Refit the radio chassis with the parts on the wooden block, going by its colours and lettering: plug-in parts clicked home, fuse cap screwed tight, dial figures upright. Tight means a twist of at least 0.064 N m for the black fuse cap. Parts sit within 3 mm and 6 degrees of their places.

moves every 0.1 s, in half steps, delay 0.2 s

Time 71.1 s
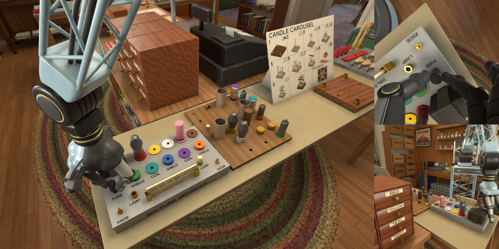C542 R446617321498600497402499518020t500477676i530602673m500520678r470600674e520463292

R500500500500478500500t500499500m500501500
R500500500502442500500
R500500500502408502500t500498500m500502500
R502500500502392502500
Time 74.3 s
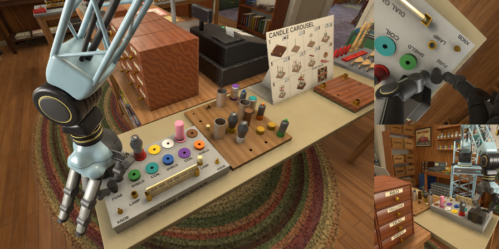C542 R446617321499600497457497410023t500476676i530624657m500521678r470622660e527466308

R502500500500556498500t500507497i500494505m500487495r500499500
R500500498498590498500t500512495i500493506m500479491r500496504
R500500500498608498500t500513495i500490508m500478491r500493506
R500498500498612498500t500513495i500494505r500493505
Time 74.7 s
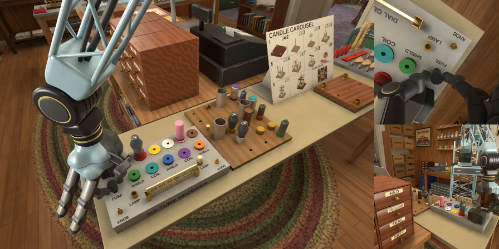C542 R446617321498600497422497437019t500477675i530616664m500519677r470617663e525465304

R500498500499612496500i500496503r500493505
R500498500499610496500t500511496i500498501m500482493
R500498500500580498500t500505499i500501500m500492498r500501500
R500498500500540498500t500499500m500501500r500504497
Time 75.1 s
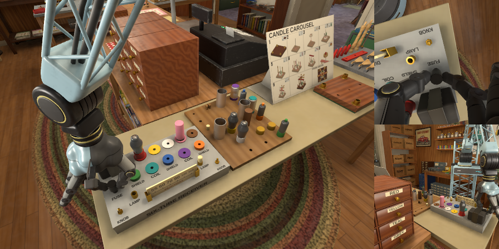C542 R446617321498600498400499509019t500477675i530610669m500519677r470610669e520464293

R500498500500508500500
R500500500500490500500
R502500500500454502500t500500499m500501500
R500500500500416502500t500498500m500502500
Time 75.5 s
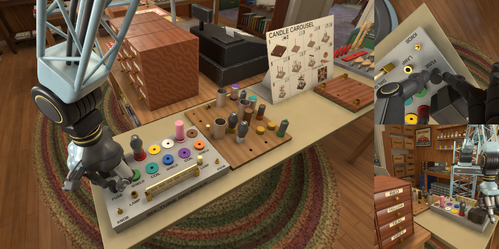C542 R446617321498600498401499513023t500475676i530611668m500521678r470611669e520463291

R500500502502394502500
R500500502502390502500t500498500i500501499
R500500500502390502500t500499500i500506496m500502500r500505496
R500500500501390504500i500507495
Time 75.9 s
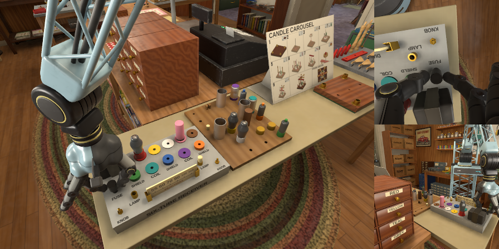C542 R446617321499600498412498452026t500474676i530611668m500523678r470610669e524464300

R500500500501410504500t500503500i500514488m500497500r500514488
R502500500500448502500t500504500m500495500
Rt500504500
R500500500500502500500t500504500m500501500
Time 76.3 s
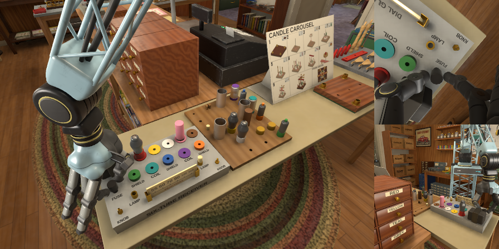C542 R446617321498600497457497410023t500476676i530622659m500522678r470617663e528466308

R500500500500530498500t500504499i500500501m500493498r500506495
R500500500498568498500t500509497i500496504m500484494r500501499
R500500498498598498500t500513495i500493506m500476491r500496503
R500500500498610498500i500493506m500479491r500492506
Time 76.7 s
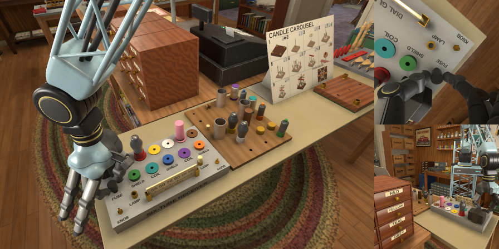C542 R446617321499600497439497421021t500477676i530623658m500521678r470621660e526466306

R500498500499612496500t500514495i500492506m500478491r500492506
R500498500497612496500i500492506r500492506
R500498500497602496500i500492506r500492505
R500498500500564498500i500492505r500492505
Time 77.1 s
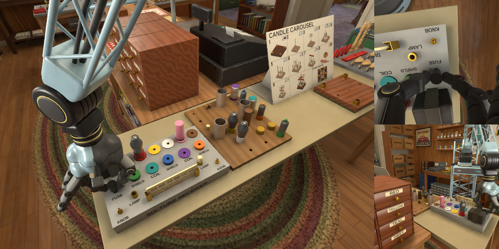C542 R446617321498600497400498497019t500477675i530613667m500519678r470611668e521464296

Ri500492505
Ri500493504r500494503
Ri500493504
Rr500495502
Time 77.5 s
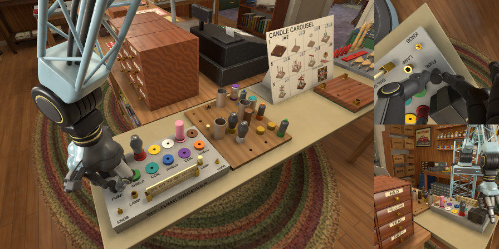C542 R446617321499600497401499516019t500477676i530605672m500519678r470604672e520464292

Ri500496502r500495502
hold
Ri500498501r500496502
R502496500
Ri500498501
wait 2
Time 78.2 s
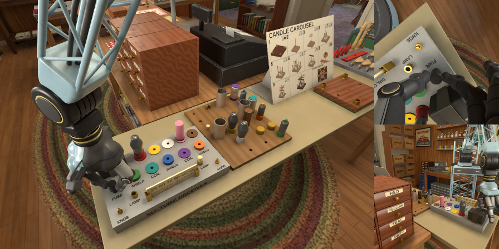C542 R446617321499600498401499515019t500477676i530597676m500519678r470595676e520463292

R500498500500504500500t500510497m500485495
R500498500500506500500t500503499m500495499
R500496500500500500500t500499500i500501500m500501500
R500498500500486500500
R500498500500450502500
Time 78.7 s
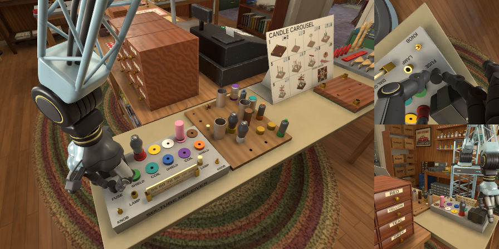C542 R446617321499600498401499516022t500476676i530598675m500521678r470594677e520463292

R502500500500414502500t500499500i500499500m500501500
R502500500502392502500t500497500m500503500
R500500500502388502500t500497499
R500500498501390504500t500499499m500502499
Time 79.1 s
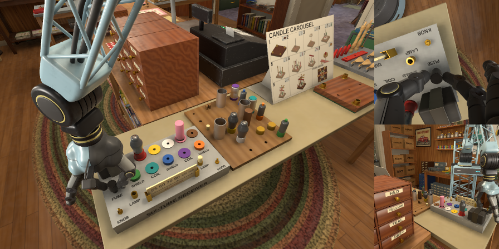C542 R446617321499600498410498457026t500474676i530597676m500523678r470594677e523464298

R500500500501392504500t500501500i500523485m500499500r500525484
R500500502500418502500t500504500i500527481m500495500r500530480
R500500500500456500500m500496500
R500500500500488500500t500504500m500495500
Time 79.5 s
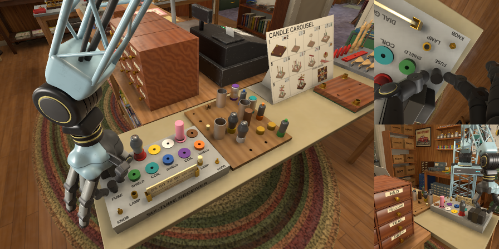C542 R446617321498600497451497413025t500474676i530614665m500523678r470613665e528466308

R500500500500506500500t500499500i500504497m500499499
R500500500500538500500t500505499i500499501m500490497r500499502
R500502500500574498500t500510496i500495504m500482493r500496504
R500500500498600498500t500514495i500493506m500478491r500493506
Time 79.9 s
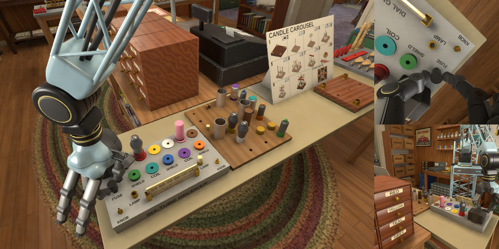C542 R446617321498600497442497418020t500477675i530623658m500520678r470624657e527466308

R500500500498610498500i500492506r500492506
R500498500497612496500i500492506r500492506
R500498500499612496500i500492506r500492506
R500498500499598496500t500508497i500497502m500487495r500497502
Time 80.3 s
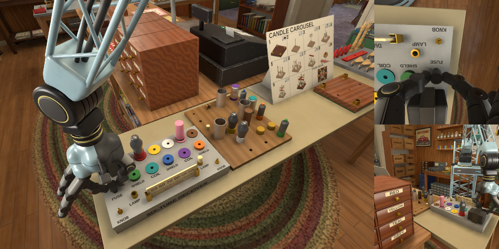C542 R446617321498600497404498472019t500477675i530615664m500519677r470616664e523464298

R502498500500560498500t500501500i500503498m500498500r500503498e485496464
R502498500500522500500t500499500i500505496m500501500r500505496
R502498500500498500500
R500500500500474500500t500499500m500500499r500502498
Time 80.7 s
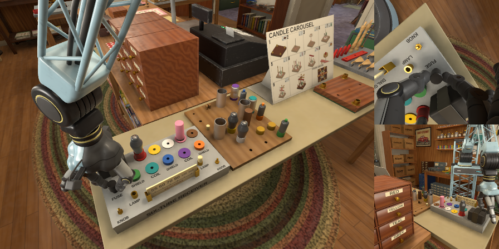C542 R446617321498600497402499518022t500476676i530615664m500521678r470616664e519463291

R500500500500436502500i500501499m500500499
R500500500503404504500t500498500m500501500
R500500500503390504500m500502500
R500500500502390502500t500498499
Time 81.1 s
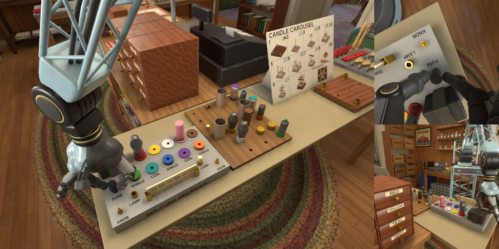C542 R446617321498600497402498480024t500475676i530617663m500522677r470617663e522464296

R500500500502390502500t500499500i500503498m500502500r500503498
R500500502500396502500t500501500i500508494m500499500r500508494
R500500500500428502500t500503501m500496501
R500500502500468502500t500504501
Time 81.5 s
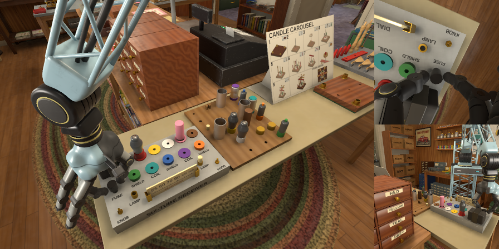C542 R446617321499600497450497413026t500474675i530622659m500523678r470623659e527466306

R500500498500496500500t500504500m500501500
R502500500500512500500t500502499m500496498
R500502500498548498500t500507497i500496504m500487495r500497503
R500500498498584498500t500512495i500493506m500480492r500493506
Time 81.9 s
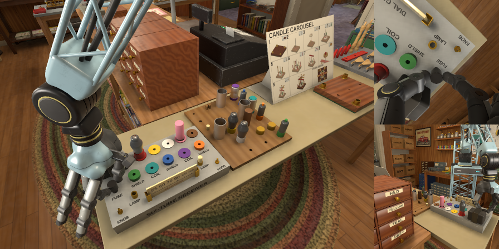C542 R446617321498600497451497413022t500476676i530624657m500522678r470625657e527466308

R500500500497606496500t500513495i500493506m500478492r500492506
R500498500499612496500t500513495i500492506r500492506
R500498500500612498500i500492506r500492506
R500498500500612498500i500492506r500492505
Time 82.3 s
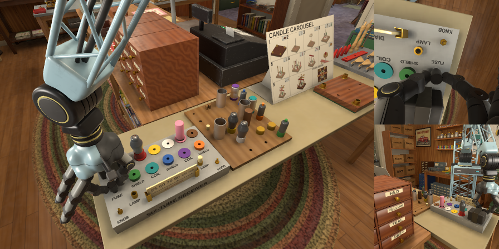C542 R446617321499600497405498468019t500477675i530616664m500519677r470616664e523465300

R502498500498584498500i500492505r500492505
R500498502500542498500i500492505r500492505
Ri500492505r500492505
Ri500492505r500492505
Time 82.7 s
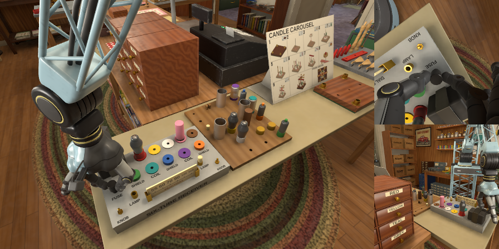C542 R446617321498600497401499516019t500477675i530606671m500519678r470606671e520464292

R500498500500500500500i500494503r500492504
Rt500509497i500498501m500486495r500497502
Rt500503499i500503498m500496499r500502499
Rt500499500m500501500r500505497
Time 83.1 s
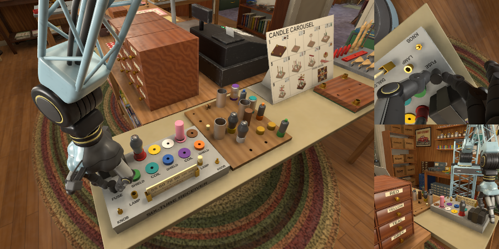C542 R446617320498600497401499515019t500477675i530599675m500519678r470598675e520464292

R502496502
Rt500499500i500502499
Rm500500499
R500496500t500497500m500502500
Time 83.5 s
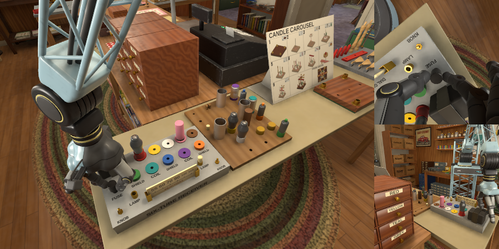C542 R446617321498600497401499516023t500476675i530604672m500522678r470603672e520463292

R500484500t500495500i500508495m500506500r500508495
R502468500t500498500i500510493m500503500r500511493
R511448504500498500500t500495500i500513491m500505500r500513492
R527436511500496500500t500497500i500512491r500511492
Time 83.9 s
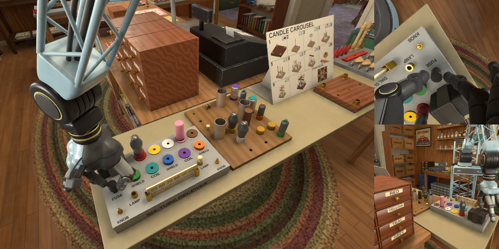C542 R446614321499600497401499516030t500472676i530610668m500526678r470609668e521462291

R555436522500492500500i500510492r500509493
R577446530500486500500r500507494
R593462539500484500500i500504497
R600474542500482498500
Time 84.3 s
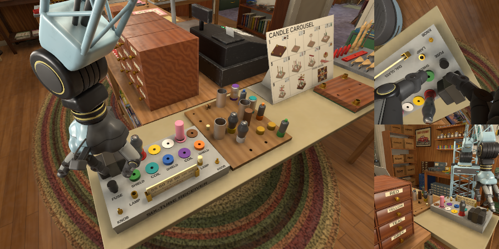C542 R458600326498600498400498508036t500469676i530623659m500528678r470623659e532452291

R604486543502482498500i500501499
R604492543502482498500r500501499
R604498543500482500500
R604502543500482498500
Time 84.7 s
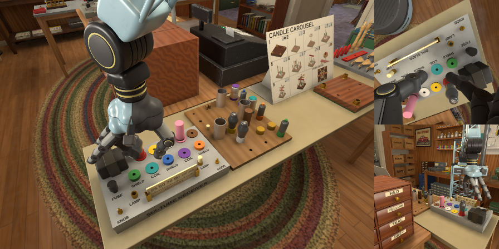C542 R476598333498600498400498497036t500469676i530624657m500529678r470624658e546445294

R606504543500482498500
R604504541502482498500
R606504543502482500500
R606504543502482500500
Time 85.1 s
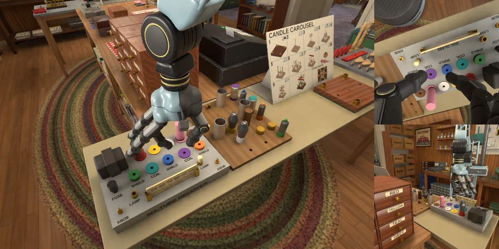C542 R500598343499600499402499482036t500469676i530624657m500529678r470624657e558441298

R606504543500482498500
R604504543500482498500
R604504543500482498500
R604504543502482498500
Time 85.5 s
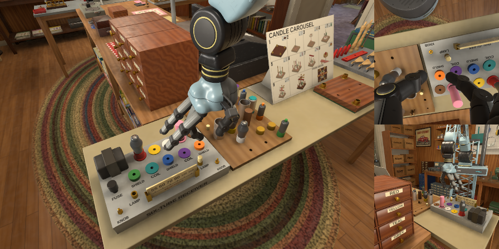C542 R521599352499600499405498469036t500469676i530624657m500529678r470624657e569438302

R604504543502482498500
R604504543502482500500
R606504545502482500500
R606504543502482498500
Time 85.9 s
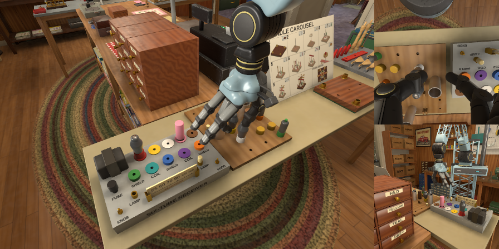C542 R542600361499600499410499457036t500469676i530624657m500529678r470624657e580437305

R604506543500482498500
R604508541500482498500
R606512543502482500500
R602514542502482500500
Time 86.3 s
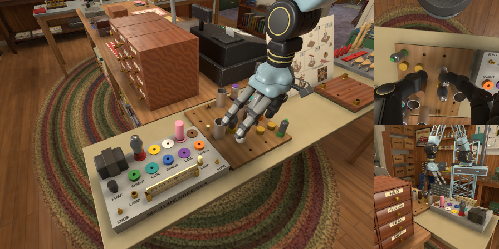C542 R561601368499600499415499447036t500469676i530624657m500529678r470624657e592438310

R589518538502486498500e537512523
R571522531502488498500e525514524
R542524516
R522520506
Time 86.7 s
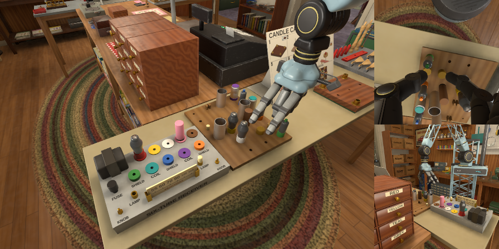C542 R580606377500600500422500437036t500469676i530624657m500529678r470624657e601440315

R506512501
R500504500500498500500
hold
R500500500500500500500
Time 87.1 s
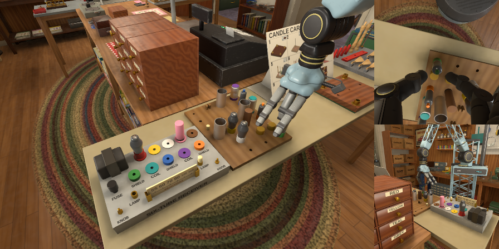C542 R581608377500600500423500436036t500469676i530624657m500529678r470624657e602442317

hold
hold
R498510500
R498526500
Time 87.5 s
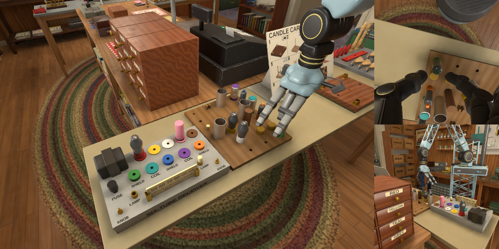C542 R581608377500600500423500437036t500469676i530624657m500529678r470624657e602442317

R498540500
R498546498
R498540498t500503500m500496500
R500528498t500507500m500493500
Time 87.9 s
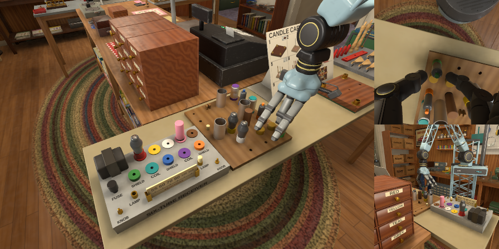C542 R581615377500600500423500437036t500469676i530624657m500529678r470624657e601445322

R502514500t500510500m500490500
Rt500505500m500497500
R500500500t500510497i500497503m500484494r500497503
Rt500522490i500493506m500465482r500493506
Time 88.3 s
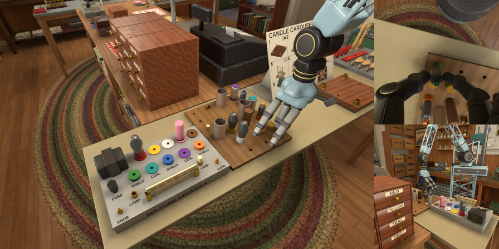C542 R581619377500600500423500437022t500476676i530624657m500522678r470624657e600448325

Rt500534482i500493506m500449468r500493506
Rt500534481i500492506m500450467r500492506
Rt500534482i500492506m500450467r500492506
R500496500i500492506r500492506
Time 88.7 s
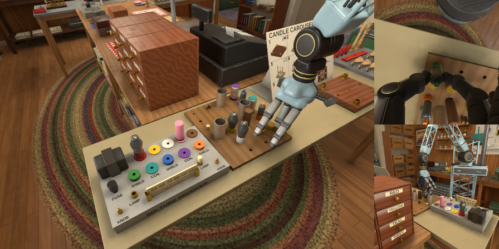C542 R581619377500600500423500437017t500479674i530616664m500519677r470616664e600448325

R500484500i500492505r500492505
R498468498i500492505r500492505
R491440498i500492505r500492505
R480418494i500492505r500492505
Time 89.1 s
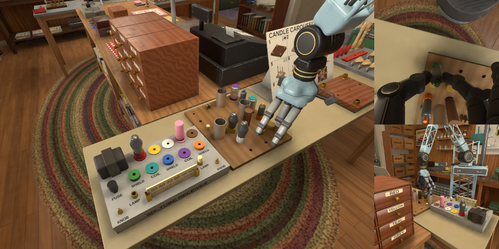C542 R581616377500600500423500437017t500479674i530607670m500519677r470607670e600446323

R460410485
R439420477
R417438471
R406454467
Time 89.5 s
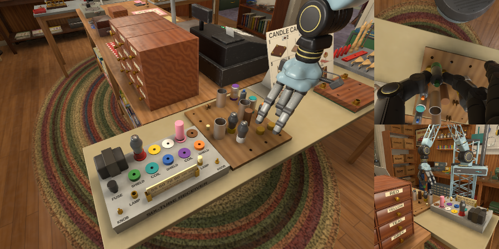C542 R574599374500600500423500437017t500479674i530600675m500519677r470600675e599437310

R399472462498500500500
R395484463
R393494463
R393500462
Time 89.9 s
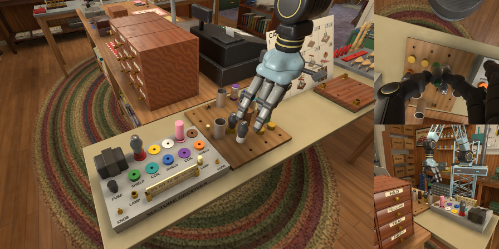C542 R554592367500600500422500437017t500479674i530599675m500519677r470599675e591434303

R393506462498500502500
R393508462
R393508463
R395508461
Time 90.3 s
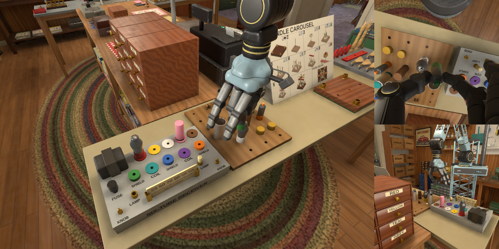C542 R530593358500600499422499437017t500479674i530599675m500519677r470599675e582436303

R395508461
R395508461
R393508462
R393508462499500504500
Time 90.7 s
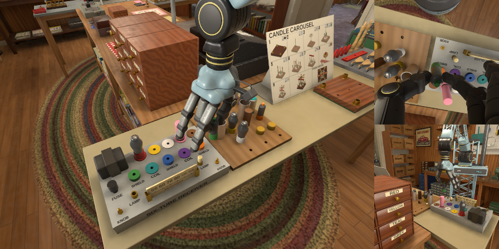C542 R508595350500600499422499437017t500479674i530599675m500519677r470599675e571439304

R393508463
R395508463
R395510461
R395512461
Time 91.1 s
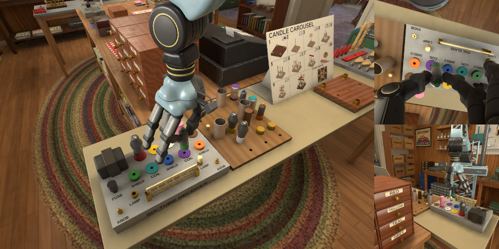C542 R487597343499600499422498437017t500479674i530599675m500519677r470599675e559443304

R395514463
R399516462
R410522466
R426524474
